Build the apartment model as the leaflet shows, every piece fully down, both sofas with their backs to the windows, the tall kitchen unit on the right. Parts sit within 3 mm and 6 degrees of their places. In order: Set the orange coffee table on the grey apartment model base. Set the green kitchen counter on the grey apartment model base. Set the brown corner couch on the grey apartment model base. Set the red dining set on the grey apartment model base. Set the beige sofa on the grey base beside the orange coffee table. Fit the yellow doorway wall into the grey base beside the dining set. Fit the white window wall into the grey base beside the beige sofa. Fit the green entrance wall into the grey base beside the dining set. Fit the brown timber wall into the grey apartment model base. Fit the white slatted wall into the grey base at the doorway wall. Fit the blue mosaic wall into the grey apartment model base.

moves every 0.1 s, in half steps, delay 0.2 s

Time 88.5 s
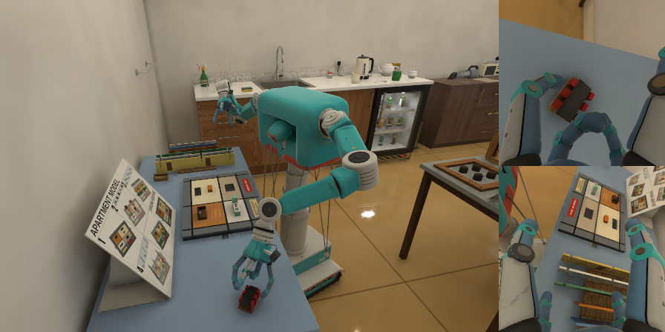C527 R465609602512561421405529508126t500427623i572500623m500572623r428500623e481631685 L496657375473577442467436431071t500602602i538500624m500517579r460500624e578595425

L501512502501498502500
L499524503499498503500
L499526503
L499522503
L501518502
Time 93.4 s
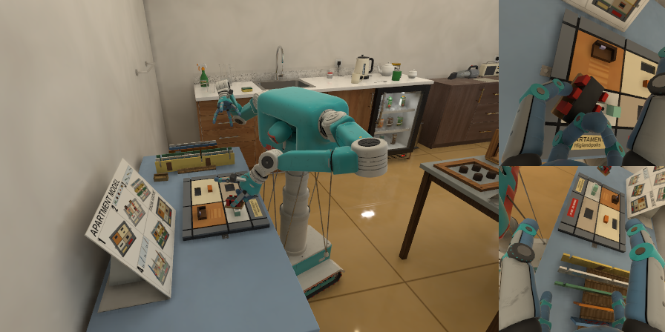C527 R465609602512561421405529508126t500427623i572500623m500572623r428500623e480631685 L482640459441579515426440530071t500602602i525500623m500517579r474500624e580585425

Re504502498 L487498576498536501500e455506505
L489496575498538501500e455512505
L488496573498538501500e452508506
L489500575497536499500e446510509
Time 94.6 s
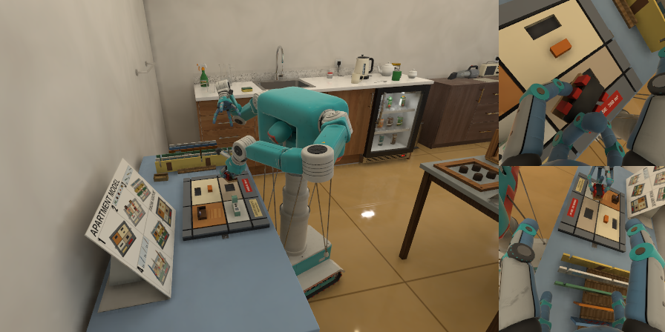C527 R465609602512561421405529508126t500427623i572500623m500572623r428500623e480632685 L473643508469581550475442578071t500602602i525500623m500517579r474500624e545594434

L495552534498522501500
L499544516500516500500
L501526506
hold
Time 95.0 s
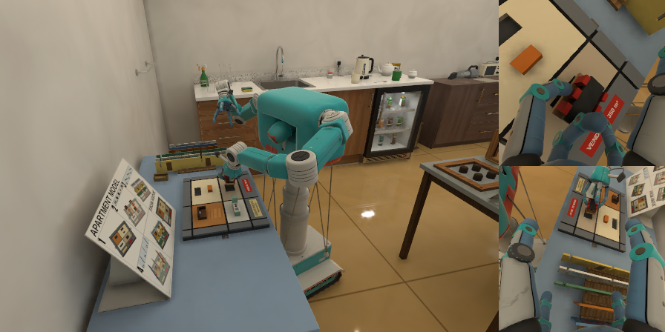C527 R465609602512561421405529508126t500427623i572500623m500572623r428500623e480632685 L472654516478581554489443581071t500602602i525500623m500517579r474500624e538602440

hold
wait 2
L498500496500502500500
L496504493500504500500
L497506495
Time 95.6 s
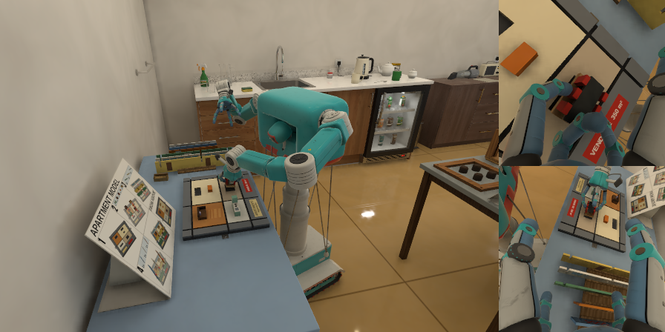C527 R465609602512561421405529508126t500427623i572500623m500572623r428500623e480632685 L472655517479581554490443581071t500602602i525500623m500517579r474500624e537603440

L499506498
L500506500
L502506499
L503504501
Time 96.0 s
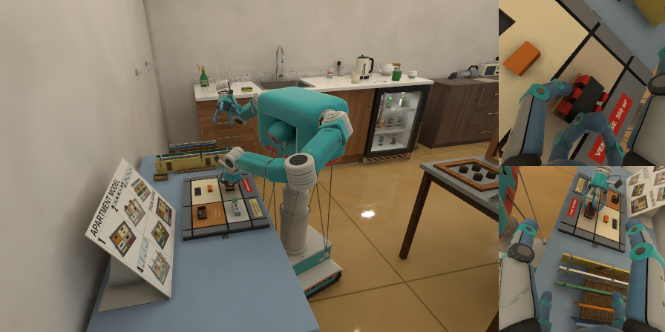C527 R465609602512561421405529508126t500427623i572500623m500572623r428500623e480632685 L471657516479581555491443581071t500602602i525500623m500517579r474500624e537604440

hold
L502500504
L503500505
L502500504502500499500
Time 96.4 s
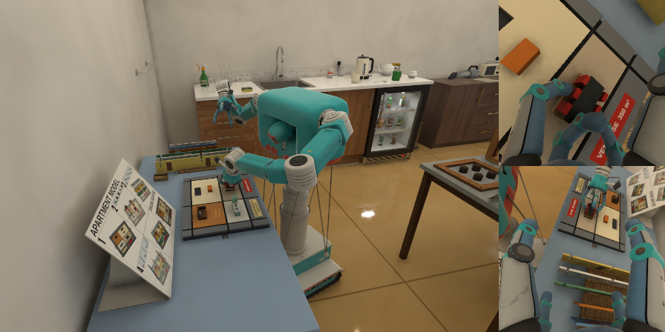C527 R465609602512561421405529508126t500427623i572500623m500572623r428500623e480632685 L471658516479581555491443582071t500602602i525500623m500517579r474500624e537605440

L501500502504500496500
L500502500507500492500
L499502498511500490500
L498502496511500490500e502508504
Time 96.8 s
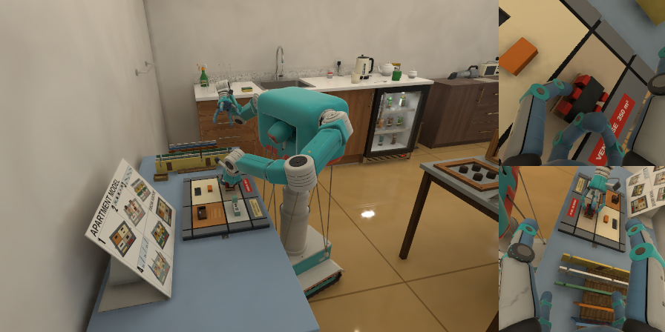C527 R465609602512561421405529508126t500427623i572500623m500572623r428500623e480632685 L472659516481580557490441580071t500602602i525500623m500517579r474500624e537606441

L498504496511500490500
L499506498508500494500
L499506498
hold
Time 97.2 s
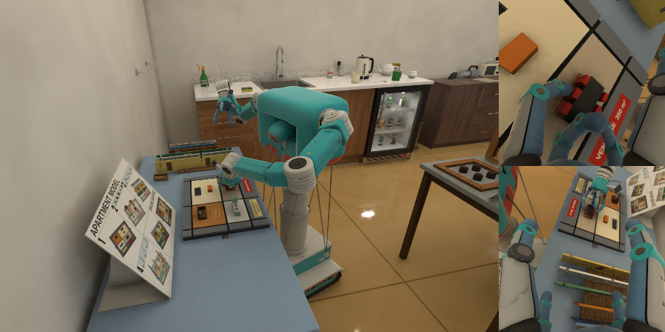C527 R465609602512561421405529508126t500427623i572500623m500572623r428500623e481631685 L471660516487577563485436575071t500602602i525500623m500517579r474500624e537609442

hold
Li509500500r492500500
Li508500500
Li507500499r492500499
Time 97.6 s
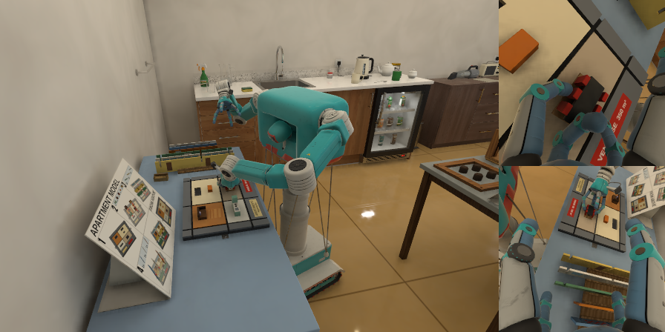C527 R465609602512561421405529508126t500427623i572500623m500572623r428500623e481631685 L471661516487576563485435575071t500602602i525500622m500517579r473500624e537609442

Li507500500r494500500
Li503500501r499500500
Li501500501
Lr502500500
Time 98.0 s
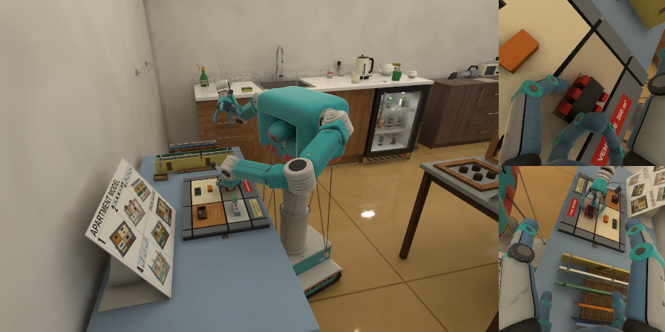C527 R465609602512561421405529508126t500427623i572500623m500572623r428500623e481631685 L471661516487576563485435575071t500602602i534500623m500517579r466500623e537609442

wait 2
L502478499
L502454499
L501428497
L504414494
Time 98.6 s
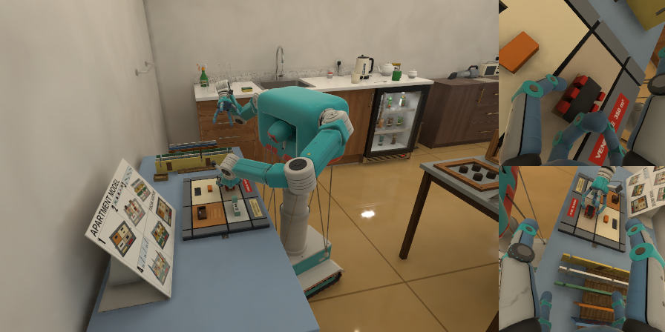C527 R465609602512561421405529508126t500427623i572500623m500572623r428500623e481631685 L471657515487576563485435575071t500602602i533500623m500517579r467500623e538607441

L508402485501500497500
L511398472
L515402459500500500500
L520410447
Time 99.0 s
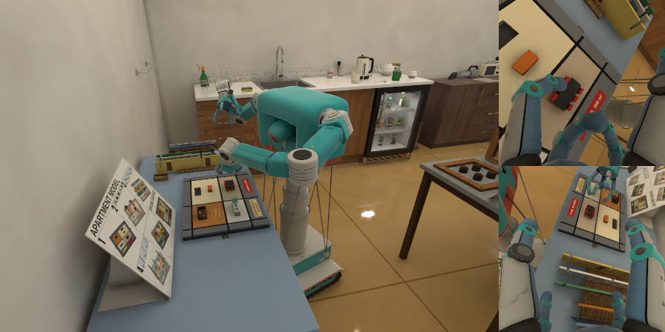C527 R465609602512561421405529508126t500427623i572500623m500572623r428500623e481631685 L472637512488576563484435575071t500602602i533500623m500517579r467500623e539596438

L527424433
L531440419
L532458408
L535472404e560482477
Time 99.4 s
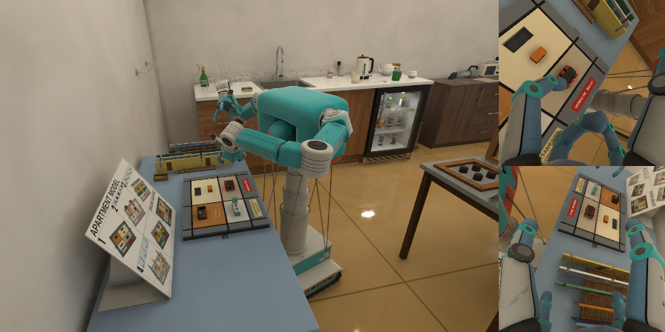C527 R465609602512560421405529508126t500427623i572500623m500572623r428500623e481631685 L478621497487576563485436575071t500602602i533500623m500517579r467500623e549588432

L536484402e563486479
L536490402
L537496401
L537500401
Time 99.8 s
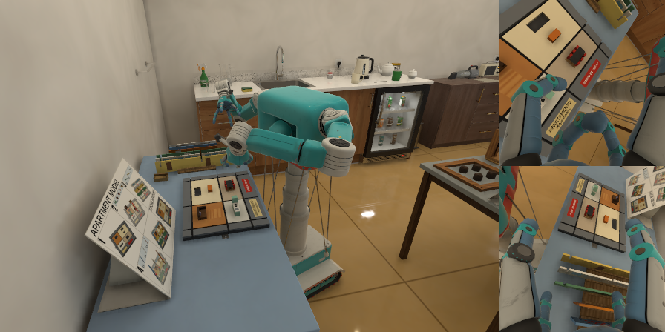C527 R465609602512560421405529508126t500427623i572500623m500572623r428500623e481631685 L485617476487576563485435575071t500602602i533500623m500517579r467500623e562585427

L536498402
L535500404
L531512415
L524522432500500500500
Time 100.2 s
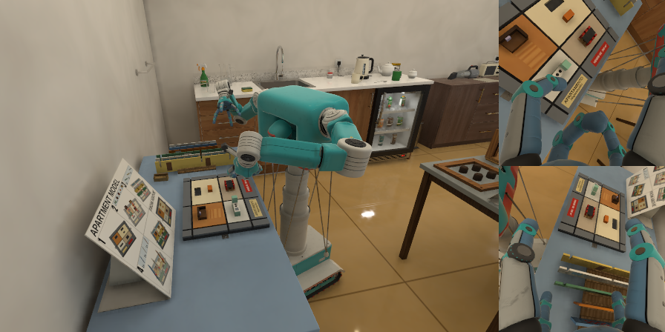C527 R465609602512560421405529508126t500427623i572500623m500572623r428500623e481631685 L493617455487576563485435575071t500602602i533500623m500517579r467500623e571585426

L514518462
hold
R501498502
hold
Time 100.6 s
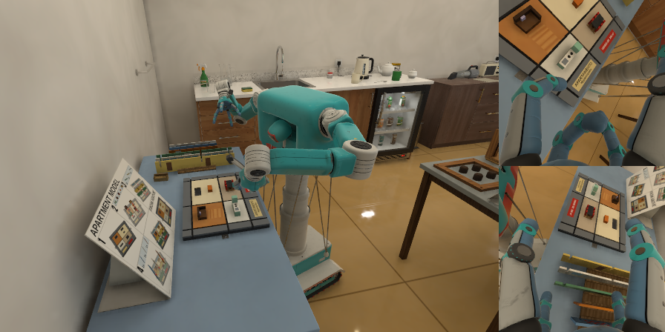C527 R465609602512561421405529508126t500427623i572500623m500572623r428500623e481631685 L496621445487576563485435575071t500602602i533500623m500517579r467500623e574587425

Rt500502499i507500497m500500499r500500499
Rt500507502i514500493m500491503r509500503
Rt500524506i514500492m500485504r515500504
Rt500524506i513500492m500484504r516500504
Rt500522503i511500492m500484503r516500503
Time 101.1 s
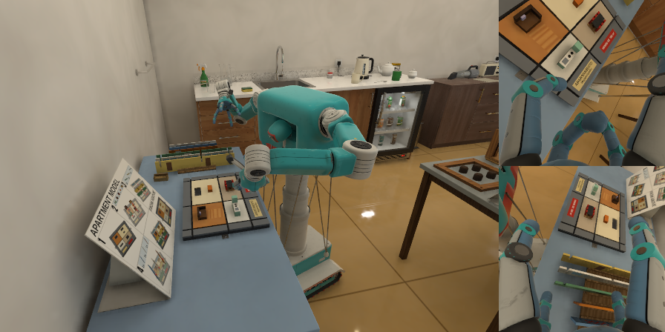C527 R465609602512561421405529508123t500432624i581500619m500569624r431500624e481631685 L496621445488576563484436575071t500602602i533500623m500517579r467500623e574587425

Rt500513501i510500492m500484502r516500502
Rt500508499i507500493m500484501r516500501
Rt500507499i506500495m500485500r516500500
Rt500506498m500489499r516500499
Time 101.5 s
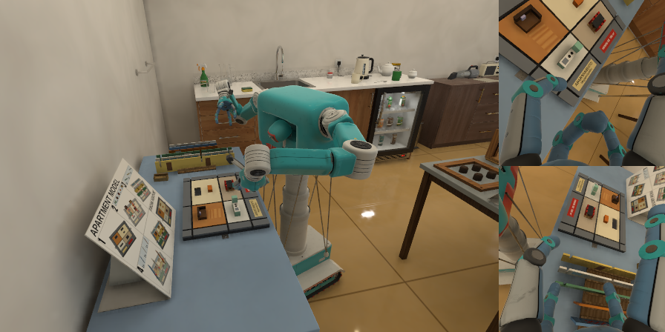C527 R465609602512561421405529508078t500458629i594500610m500549628r451500628e482631685 L496621445488576563484436575071t500602602i533500623m500517579r467500623e574587425

Rt500506498m500491499r515500498
Rt500507497m500493498r515500497
Rt500508497i501500499m500494498r515500496
Rt500506497m500495498r515500496
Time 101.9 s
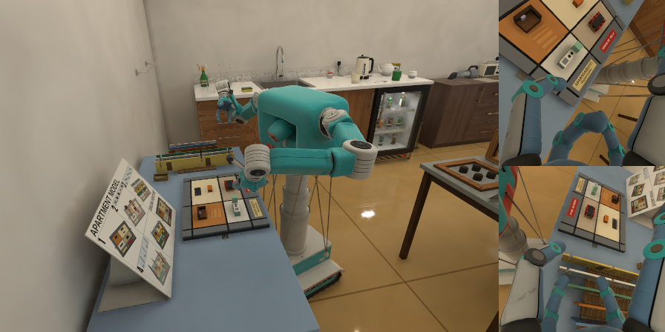C527 R465609602512561421405529508056t500466627i599500606m500535627r469500627e482631685 L496621445487576563484436575071t500602602i533500623m500517579r467500623e574587425

Rt500504498m500496498r514500495
Ri501500499m500496498r514500494
R496490497502502499500m500497498r513500493
R487478491505506497500r513500493
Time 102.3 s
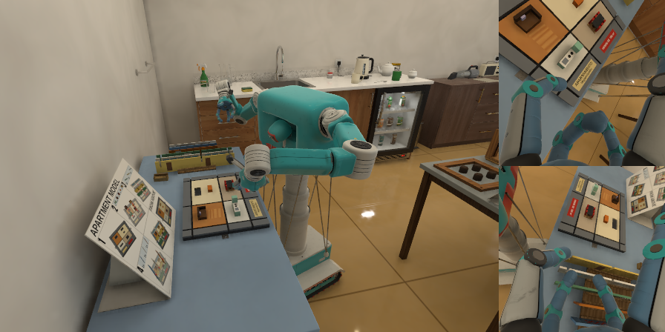C527 R465609602512561421405529508043t500473623i600500605m500529625r486500622e481631685 L496621445487576563484436575071t500602602i533500623m500517579r467500623e574587425

R470476477512512496500m500499499r512500492
R450484463517518494500r512500491
R436490454521522494500r511500491
R430494450521526494500r510500490
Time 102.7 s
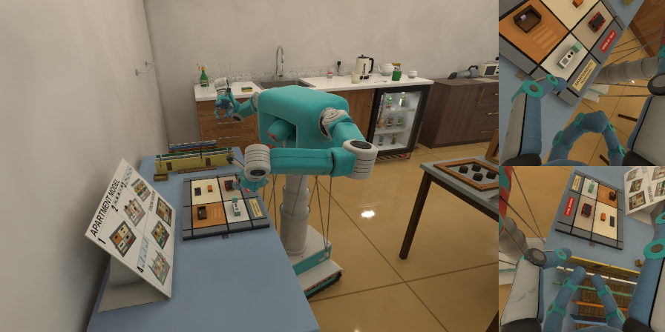C527 R460606598509565425406531516040t500474623i600500605m500527623r501500614e472620686 L496621445487576563484436575071t500602602i533500623m500517579r467500623e574587425

R427496447520528495500r510500490
R426498446520530495500r509500489
R425498448521530496500r506500491e441414454
R426496450519532497500r504500493e435456434
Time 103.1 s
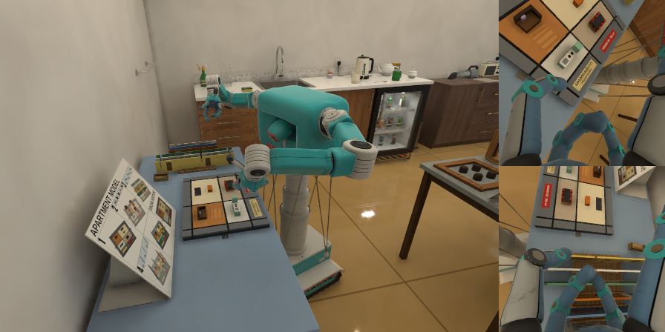C527 R444605587500576435413532538040t500474623i600500605m500527623r513500602e459597682 L496621445487576563484436575071t500602602i533500623m500517579r467500623e574587425

R427496449517532498500r502500494e433486420
R428498446516532501500r501500495e436498413
R427500445516532501500r500500495
R428502446514532502500r500500495
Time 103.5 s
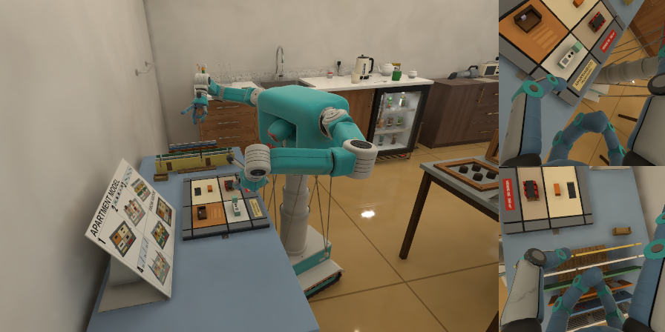C527 R428605576488585448425527561040t500474623i600500605m500527623r518500593e445592665 L496621445487577563484436575071t500602602i533500623m500517579r467500623e574587425

R428508446515532504500r500500495
R428516446513534504500r500500495
R427526445512534505500r500500495
R428538446513534507500r500500495
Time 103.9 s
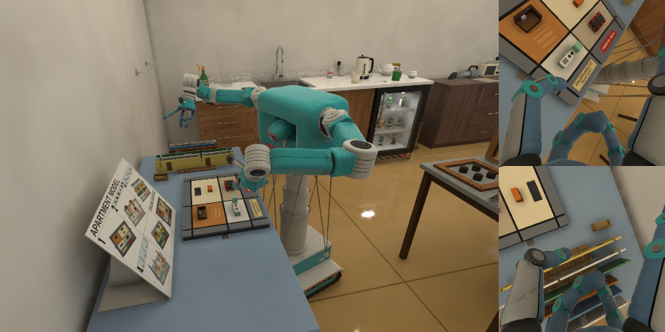C527 R412607565477590463442518579040t500474623i600500605m500527623r518500587e436591646 L496621445487577563484436575071t500602602i533500623m500517579r467500623e574586425

R433550451511532508500r499500495
R442564455509530509500r499500496
R450578463507528510500
R460590469507526510500
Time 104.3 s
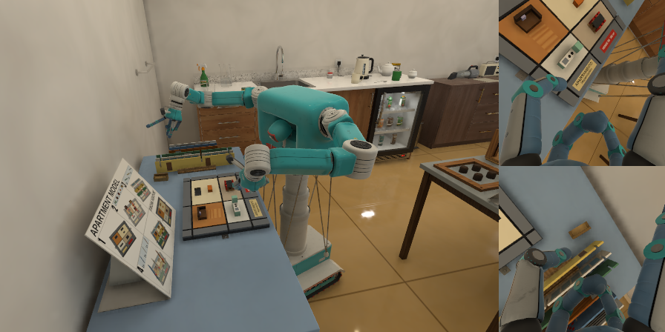C527 R396617554466591478463508593040t500474623i600500605m500527623r518500581e433593630 L496621445487576563484436575071t500602602i533500623m500517579r467500623e574586425

R472592476504522509500
R484590486504518507500
R492582493504514507500
R498566496503512505500
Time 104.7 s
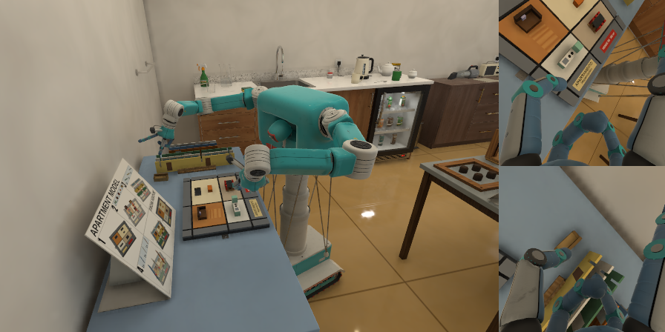C527 R388636547457590489480502598040t500474623i600500605m500527623r517500579e433601621 L496621445487576563484436575071t500602602i533500623m500517579r467500623e574586425

R500544500500508504500
R500518500
hold
hold
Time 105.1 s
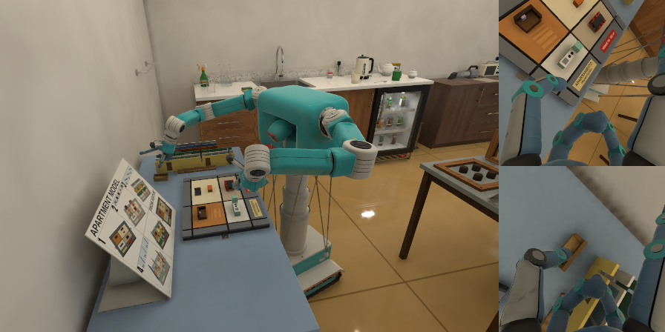C527 R386648547453588494488500599040t500474623i600500605m500527623r517500579e434606619 L496621445488576563484436575071t500602602i533500623m500517579r467500623e574586425

hold
hold
R504496503
R504494503
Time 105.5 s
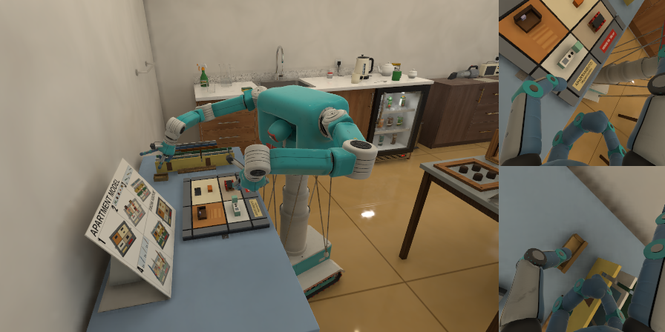C527 R386649547453588494488500599040t500474623i600500605m500527623r517500579e434606619 L496621445488576563484436575071t500602602i533500623m500517579r467500623e574586425

hold
hold
hold
R498504492500498500500
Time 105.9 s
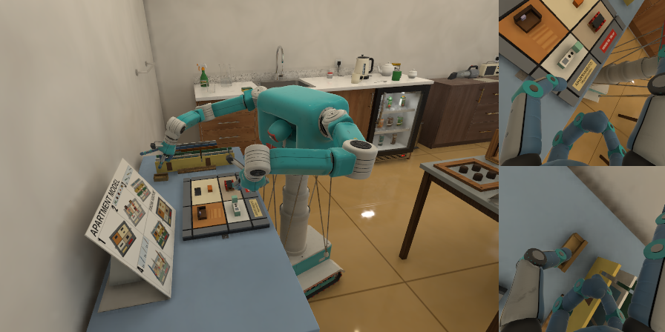C527 R387648547453588494488500599040t500474623i600500605m500527623r517500579e434606619 L496621445488576563484436575071t500602602i533500623m500517579r467500623e574586425

R495514485498496501500
R497528486
R500540496
R501552502
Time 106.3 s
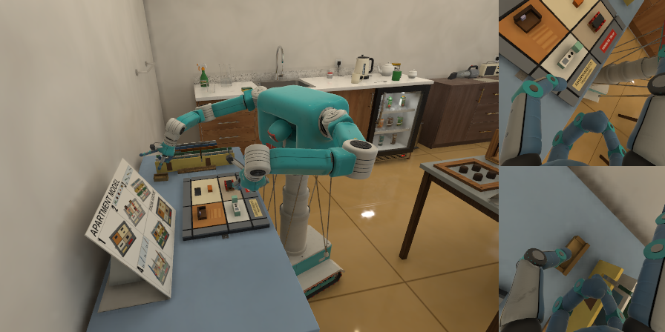C527 R386651545453588493486501599040t500474623i600500605m500527623r517500579e435607617 L496621445488576563484436575071t500602602i533500623m500517579r467500623e574586425

R503556501
R503544501
R501520502
R501506502
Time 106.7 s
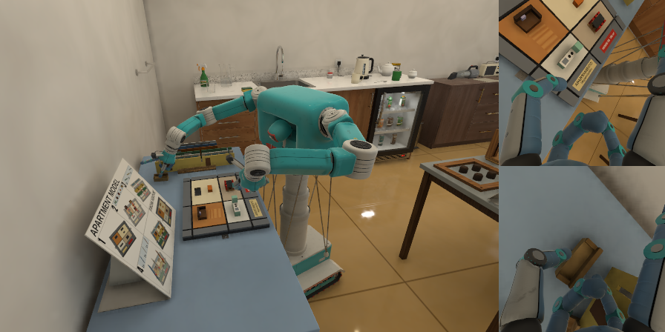C527 R386662544453588493486501599040t500474623i600500605m500527623r517500579e436613617 L496621445488576563484436575071t500602602i533500623m500517579r467500623e574586425

hold
hold
hold
R503498501
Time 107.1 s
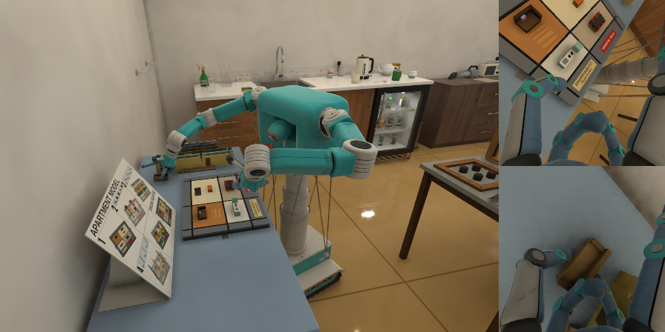C527 R386664544453588493486501599040t500474623i600500605m500527623r517500579e437613617 L496621445488576563484436575071t500602602i533500623m500517579r467500623e574586425

R504500503
hold
hold
R500496500
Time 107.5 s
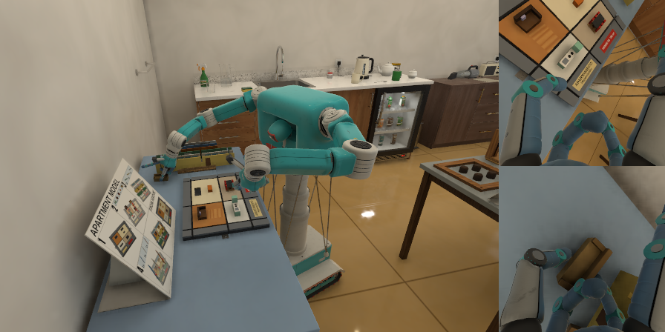C527 R386665545453588493486501599040t500474623i600500605m500527623r517500579e437613617 L496621445488576563484436575071t500602602i533500623m500517579r467500623e574586425

hold
Rt500508500m500492500
hold
hold
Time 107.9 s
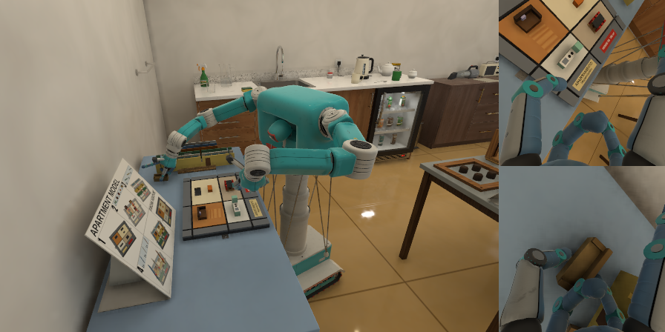C527 R386665544453588493486501599039t500474623i600500605m500527623r517500579e437613617 L496621445488576563484436575071t500602602i533500623m500517579r467500623e574586425

Rm500496500
Rt500502500m500497500
Rt500503500m500495500
Rt500504499m500494499
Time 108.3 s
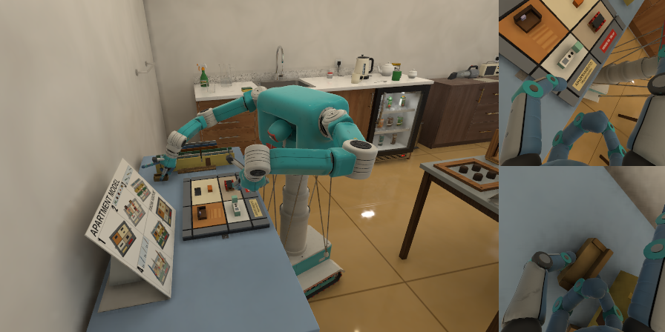C527 R386665544453588493486501599026t500481623i600500605m500520624r517500579e437613617 L496621445488576563484436575071t500602602i533500623m500517579r467500623e574586425

Rt500504498m500493498
Rt500504497m500492496
hold
hold
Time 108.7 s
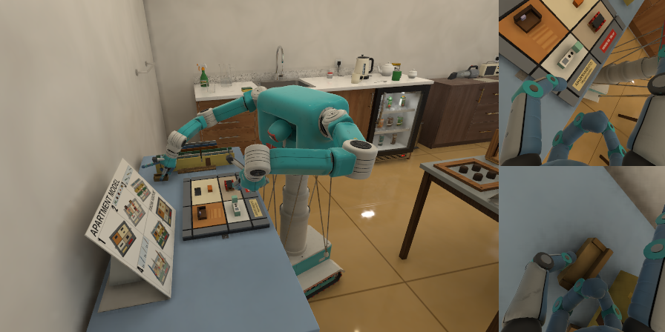C527 R386665544453588493486501599024t500481624i600500605m500519624r517500579e437613617 L496621445488576563484436575071t500602602i533500623m500517579r467500623e574586425

hold
R503480501500496500500e498500505
R504464500500490500500
R513450494498480501500
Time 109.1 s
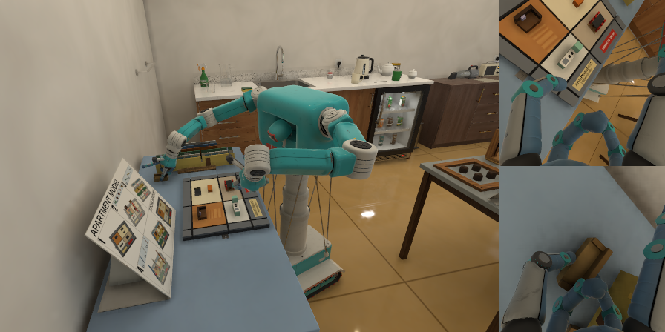C527 R386664544453588492486501599024t500481623i600500605m500518623r517500579e437613617 L496621445488576563484436575071t500602602i533500623m500517579r467500623e574587425

R524446486496472500500
R532456479496466500500
R537468475496464500500
R540478473495464498500
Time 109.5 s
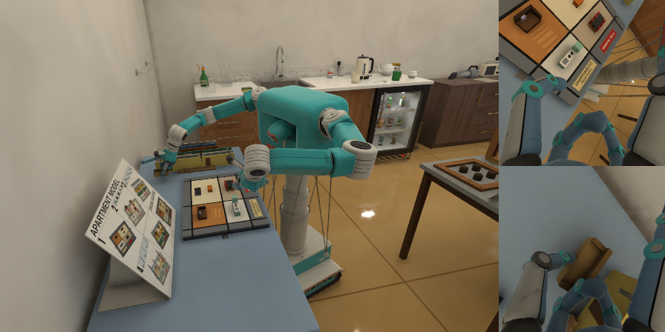C527 R389655542455588483470503595024t500481623i600500605m500518623r517500579e435610621 L496621445488576563484435575071t500602602i533500623m500517579r467500623e574587425

R540486473495464498500
R540490473496462500500
R541494475496462500500
R541496475496464497500
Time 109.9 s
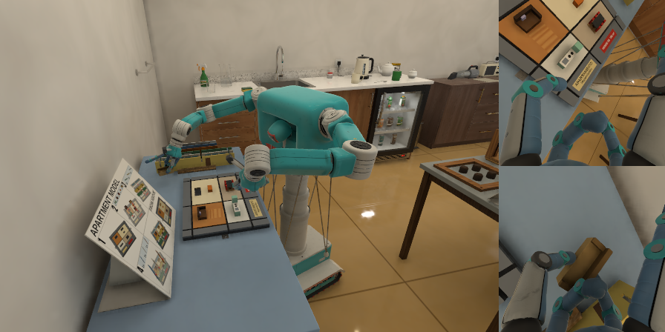C527 R398651536462587469445506583024t500481623i600500605m500518623r517500579e435609624 L496621445488576563484436575071t500602602i533500623m500517579r467500623e574587425

R540498473496464497500
R541496470495462498500
R540498473496462496500
R540496473496464496500
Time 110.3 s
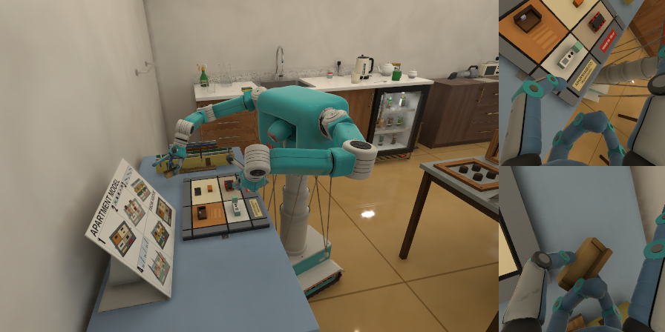C527 R407651530473586457424508565024t500481623i600500605m500518623r517500579e435610624 L496621445488576563484436575071t500602602i533500623m500517579r467500623e574587425

R540496473496464497500
R540496473496462497500
R539498471496462496500
R539498471496464496500
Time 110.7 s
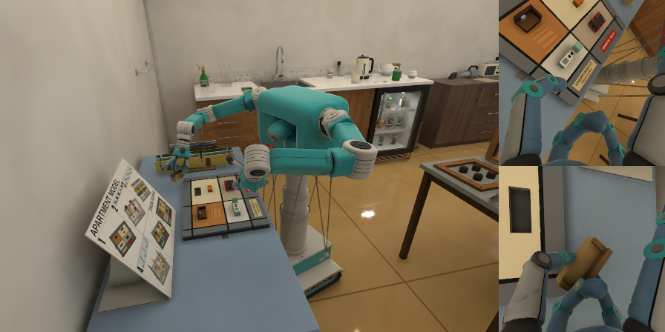C527 R416651524488585449410512541024t500481623i600500605m500518623r517500579e435610622 L496621445488576563484436575071t500602602i533500623m500517579r467500623e574587425

R540496473498464496500
R540496473498462496500
R540496473498462496500
R539498471498464496500
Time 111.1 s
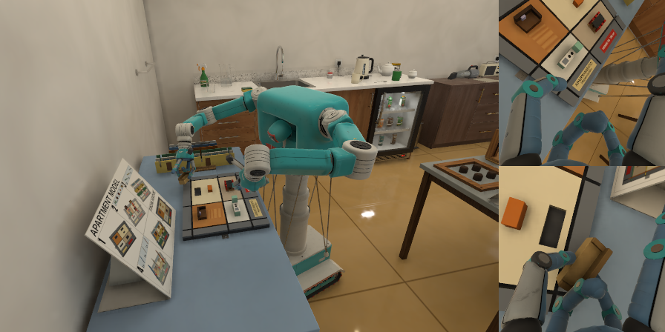C527 R424650517505584446402515514024t500481623i600500605m500518623r517500579e436611617 L496621445488576563484436575071t500602602i533500623m500517579r467500623e574587425

R539502471498464496500
R533514477498468496500
R525520483498474496500
R516514492499484498500
